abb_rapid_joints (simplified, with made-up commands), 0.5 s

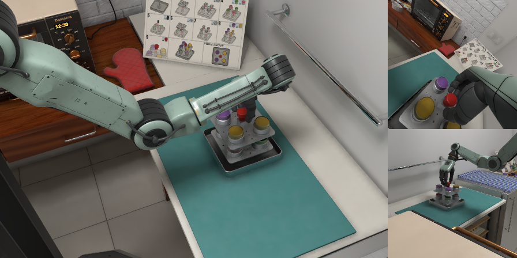R joints -13 33 71 38 -105 -87, 602 240 978, 1 0 -100, -33 94 0, 41, tips 19 26 149, 31 86 150, 8 86 150, -13 49 79. Torso joints 763. Camera 385 -657 1866, 5 69 -72, 99 -13 -6
MoveAbsJ [-12.7,33.2,71.4,38.2,-105.2,-86.8], v10, fine, tool0;
g_MoveTo 40.6;
Set_thumb [19.2,26.4,148.8];
Set_index [31.1,85.8,150.5];
Set_middle [8.4,86.3,149.8];
Set_ring [-13.3,48.7,79.4];
Set_torso [763.4];

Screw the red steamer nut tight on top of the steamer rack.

MoveAbsJ [-12.7,33.6,70.8,38.2,-105.9,-87.4], v10, fine, tool0;
g_MoveTo 14.7;
Set_thumb [19.2,34.0,148.5];
Set_index [30.7,74.1,149.3];
Set_middle [8.4,77.8,149.5];
Set_ring [-13.3,48.0,79.0];
